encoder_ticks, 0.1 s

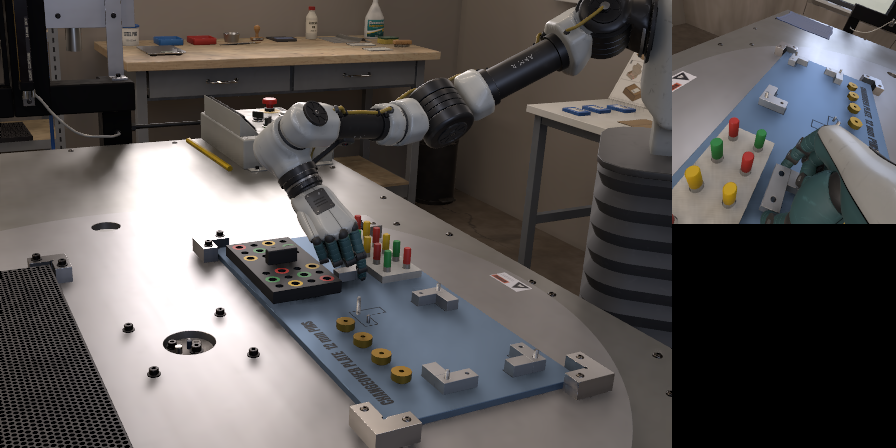R joints 35 50 52 81 -100 -60, 417 -512 26, -24 24 -94, 71 71 0, 31, tips 15 15 125, 15 77 126, 6 44 74, -10 40 66, -21 39 59. Torso joints 406. Base. Camera 1616 -157 533, -90 -29 -33, -32 95 4
2448,2617,2643,2972,908,1367,31,15,15,125,15,77,126,6,44,74,-10,40,66,-21,39,59,406,0,0,2048

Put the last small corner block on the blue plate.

2448,2617,2642,2972,908,1367,16,16,22,124,16,70,124,6,44,73,-10,40,65,-21,39,59,406,0,0,2048
